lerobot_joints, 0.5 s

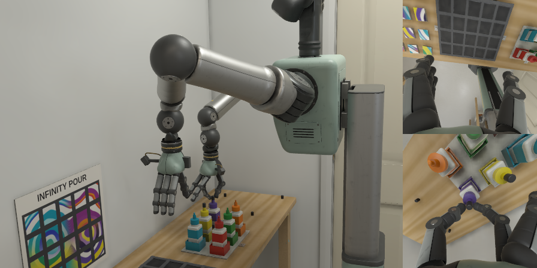R joints 89 40 -116 108 -65 -8 104, 459 -199 973, -1 1 -100, 60 80 0, 13, tips 0 -17 145, 23 102 129, 0 14 146, -23 103 129. L joints 127 54 -133 134 -68 7 -107, 392 275 1125, 0 0 -100, 0 -100 0, 126, tips 0 76 145, 23 -74 147, 0 -74 147, -23 -74 147. Torso joints 908. Base. Camera -159 1394 1575, 37 -91 -20, -93 -37 -4
{"right_j1.pos": 89.1, "right_j2.pos": 39.6, "right_j3.pos": -115.5, "right_j4.pos": 108.4, "right_j5.pos": -65.1, "right_j6.pos": -8.3, "right_j7.pos": 104.0, "right_grip.pos": 10, "right_thumb_x.pos": 0.0, "right_thumb_y.pos": -16.9, "right_thumb_z.pos": 145.2, "right_index_x.pos": 23.0, "right_index_y.pos": 102.4, "right_index_z.pos": 129.1, "right_middle_x.pos": 0.0, "right_middle_y.pos": 13.5, "right_middle_z.pos": 146.5, "right_ring_x.pos": -23.0, "right_ring_y.pos": 102.8, "right_ring_z.pos": 129.1, "left_j1.pos": 127.3, "left_j2.pos": 54.4, "left_j3.pos": -133.3, "left_j4.pos": 133.6, "left_j5.pos": -67.6, "left_j6.pos": 7.2, "left_j7.pos": -107.4, "left_grip.pos": 100, "left_thumb_x.pos": 0.0, "left_thumb_y.pos": 75.7, "left_thumb_z.pos": 144.9, "left_index_x.pos": 23.0, "left_index_y.pos": -74.1, "left_index_z.pos": 146.5, "left_middle_x.pos": 0.0, "left_middle_y.pos": -74.1, "left_middle_z.pos": 146.5, "left_ring_x.pos": -23.0, "left_ring_y.pos": -74.1, "left_ring_z.pos": 146.5, "t1.pos": 907.7, "forward.pos": 0.0, "left.pos": 0.0, "turn_left.pos": 0.0}

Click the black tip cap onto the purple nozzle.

{"right_j1.pos": 89.4, "right_j2.pos": 39.6, "right_j3.pos": -115.4, "right_j4.pos": 108.6, "right_j5.pos": -65.3, "right_j6.pos": -8.0, "right_j7.pos": 103.7, "right_grip.pos": 0, "right_thumb_x.pos": 0.0, "right_thumb_y.pos": -6.4, "right_thumb_z.pos": 142.1, "right_index_x.pos": 23.0, "right_index_y.pos": 95.4, "right_index_z.pos": 135.0, "right_middle_x.pos": 0.0, "right_middle_y.pos": 0.5, "right_middle_z.pos": 141.4, "right_ring_x.pos": -23.0, "right_ring_y.pos": 94.5, "right_ring_z.pos": 135.2, "left_j1.pos": 127.3, "left_j2.pos": 54.4, "left_j3.pos": -133.4, "left_j4.pos": 133.6, "left_j5.pos": -67.6, "left_j6.pos": 7.1, "left_j7.pos": -107.3, "left_grip.pos": 100, "left_thumb_x.pos": 0.0, "left_thumb_y.pos": 75.8, "left_thumb_z.pos": 144.9, "left_index_x.pos": 23.0, "left_index_y.pos": -74.1, "left_index_z.pos": 146.5, "left_middle_x.pos": 0.0, "left_middle_y.pos": -74.1, "left_middle_z.pos": 146.5, "left_ring_x.pos": -23.0, "left_ring_y.pos": -74.1, "left_ring_z.pos": 146.5, "t1.pos": 907.7, "forward.pos": 0.2, "left.pos": 0.1, "turn_left.pos": 0.0}
